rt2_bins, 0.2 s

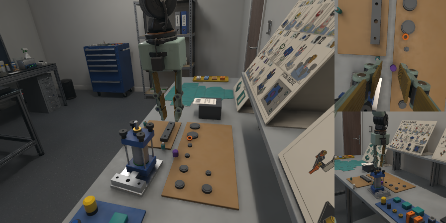R 756 223 970, 6 7 -100, 91 -41 3, 37. Camera 707 -368 1248, 6 91 -42, 99 -9 -5

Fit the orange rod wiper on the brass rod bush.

0 155 146 108 133 123 131 201
